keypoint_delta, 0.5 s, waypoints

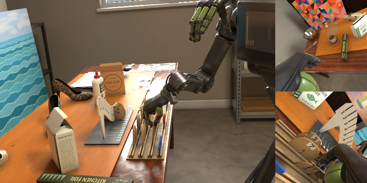R 21 550 1244, -3 98 21, -99 -6 13, 0, tips 15 38 124, 24 53 126, 6 54 125, -10 40 65, -21 39 58. L 193 142 900, 0 100 0, 92 0 38, 96, tips 15 12 123, 21 -106 124, 4 -106 125, -13 -107 122, -28 -104 102. Base. Camera 625, -3 31 95, 100 8 0

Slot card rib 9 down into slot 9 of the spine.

R498441504491499501500500497t502511496i498494497m500496498r500500495l501501496 L500500500 B500500500
